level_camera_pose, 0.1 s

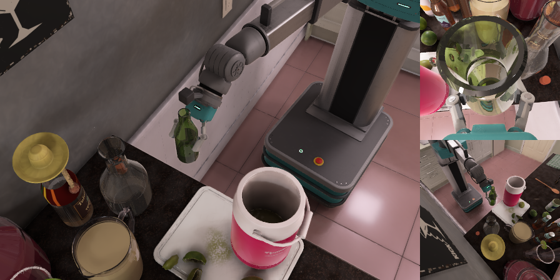R -68 728 512, -47 62 -63, -82 -3 57, 52. Camera 980, -1 82 58, 100 1 0
R483682378453562437418497557052

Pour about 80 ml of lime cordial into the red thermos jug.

R473682386450562439422498563042
